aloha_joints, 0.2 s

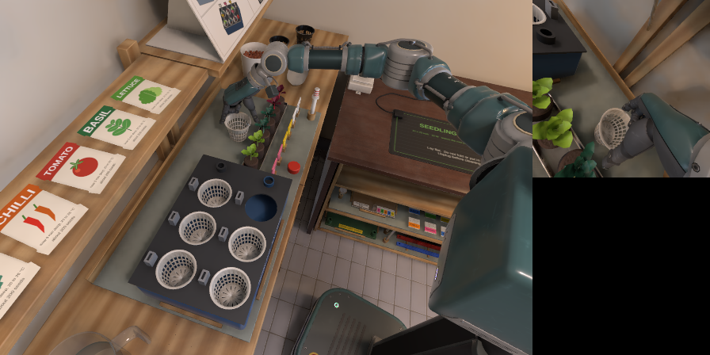R joints 74 49 -81 70 93 -47 -20, 670 -246 83, 0 0 -100, 81 59 0, 65, tips 15 -9 124, 15 98 126, 6 43 74, -10 40 66, -22 39 59. Torso joints 688. Base. Camera 277 320 731, 26 -53 -81, -87 -50 5
[1.283, 0.862, -1.418, 1.230, 1.629, -0.828, -0.357, 0.68, 0.015, -0.009, 0.124, 0.015, 0.098, 0.126, 0.006, 0.043, 0.074, -0.010, 0.040, 0.066, -0.022, 0.039, 0.059, 0.688, 0.000, 0.000, 0.000]

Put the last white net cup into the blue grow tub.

[1.276, 0.859, -1.417, 1.225, 1.628, -0.822, -0.361, 0.68, 0.015, -0.009, 0.124, 0.015, 0.102, 0.124, 0.006, 0.043, 0.073, -0.010, 0.040, 0.066, -0.021, 0.039, 0.059, 0.688, 0.000, 0.000, 0.000]
